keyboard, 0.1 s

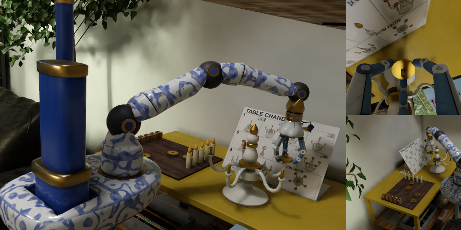R 460 427 1155, -1 100 1, -14 1 -99, 48, tips 0 -32 147, 27 16 146, -28 17 146. Base. Camera 582, 2 25 97, 100 -7 0

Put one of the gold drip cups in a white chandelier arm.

> z2 thumb 0 -1 0 index 1 1 0
